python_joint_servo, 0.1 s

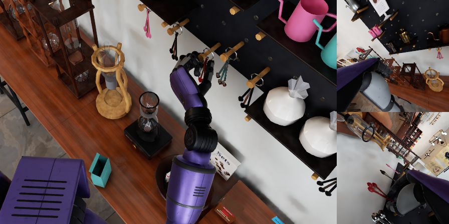R joints -13 28 38 125 67 -39 -114, 684 -744 719, 85 -52 1, 52 85 0, 13, tips 26 63 218, 42 103 220, 11 101 219, -17 70 116, -37 68 104. L joints 111 8 -60 89 71 -117 72, 664 -19 1074, 0 0 -100, -100 0 0, 168, tips 26 19 216, 37 -182 218, 7 -183 219, -22 -184 213, -49 -181 180. Torso joints 789. Camera -84 -546 1674, 49 -6 -87, 2 -100 8
right.servo_j([-0.223, 0.496, 0.666, 2.185, 1.174, -0.673, -1.982])
right.gripper.move(0.013)
right.move_thumb(0.026, 0.063, 0.218)
right.move_index(0.042, 0.103, 0.220)
right.move_middle(0.011, 0.101, 0.219)
right.move_ring(-0.017, 0.070, 0.116)
right.move_little(-0.037, 0.068, 0.104)
left.servo_j([1.946, 0.141, -1.039, 1.556, 1.246, -2.039, 1.260])
left.gripper.move(0.168)
left.move_thumb(0.026, 0.019, 0.216)
left.move_index(0.037, -0.182, 0.218)
left.move_middle(0.007, -0.183, 0.219)
left.move_ring(-0.022, -0.184, 0.213)
left.move_little(-0.049, -0.181, 0.180)
torso.move(0.789)

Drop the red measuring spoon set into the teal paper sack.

right.servo_j([-0.221, 0.499, 0.668, 2.183, 1.175, -0.679, -1.973])
right.gripper.move(0.004)
right.move_thumb(0.026, 0.068, 0.218)
right.move_index(0.042, 0.097, 0.220)
right.move_middle(0.011, 0.096, 0.219)
right.move_ring(-0.018, 0.071, 0.116)
